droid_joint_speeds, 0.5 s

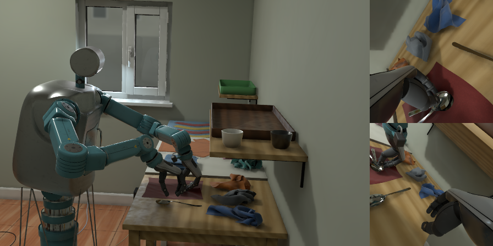R joints 63 66 -61 123 46 -60 45, 517 -259 107, 8 2 -100, 97 24 8, 23, tips 15 28 124, 21 65 126, 4 66 125. L joints 76 1 -73 66 40 -93 55, 562 18 30, -34 20 -92, -94 -4 34, 3, tips 16 -35 124, 21 -53 125, 4 -53 125. Torso joints 223. Base. Camera 614 -1861 710, -4 98 -21, 100 4 4

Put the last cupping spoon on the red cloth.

[0.00, 0.00, 0.00, 0.00, 0.00, 0.00, 0.00, 0.76, 0.000, 0.000, 0.000, 0.000, 0.000, 0.000, 0.000, 0.000, 0.000, 0.00, 0.00, 0.00, 0.00, 0.00, 0.00, 0.00, 0.78, 0.000, 0.010, 0.000, 0.000, -0.022, 0.002, 0.000, -0.020, 0.000, 0.000, 0.000, 0.000, 0.000]
